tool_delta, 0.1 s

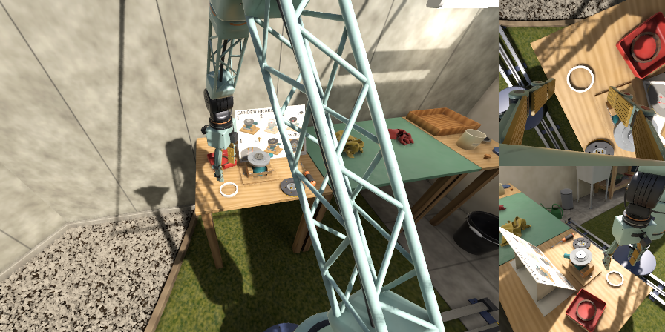R -109 627 678, 0 100 2, 33 -1 95, 118. Base. Camera 778, 0 67 74, 100 0 0

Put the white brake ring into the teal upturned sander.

R497495550502499500500 B500500500
